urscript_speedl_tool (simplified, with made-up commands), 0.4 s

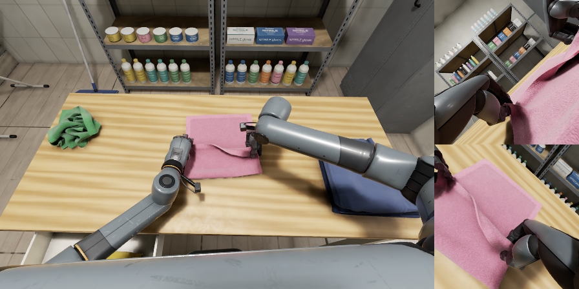R 128 655 369, -2 87 -50, -12 49 86, 1, tips 19 42 122, 25 60 125, 6 59 125, -13 52 121. L -108 653 399, 2 81 59, -16 59 -79, 0, tips 14 -45 121, 24 -58 124, 6 -56 124, -13 -51 121. Base. Head -3 58. Camera 1487, 0 85 53, 100 0 0

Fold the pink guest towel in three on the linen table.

right: speedl(in_tool([-0.003, 0.005, -0.003, -0.17, -0.03, 0.08]), a=5)
right: rq_move(228)
right: set_thumb([-0.005, -0.056, 0.016])
right: set_index([0.003, 0.030, 0.008])
right: set_middle([0.000, 0.023, 0.005])
right: set_ring([-0.002, 0.018, 0.000])
left: speedl(in_tool([0.000, 0.000, 0.000, 0.00, 0.00, 0.00]), a=5)
left: rq_move(255)
left: set_thumb([0.000, 0.000, 0.000])
left: set_index([0.000, 0.000, 0.000])
left: set_middle([0.000, 0.000, 0.000])
left: set_ring([0.000, 0.000, 0.000])
set_base([0.000, 0.000, 0.000])
set_head([0.00, 0.00])
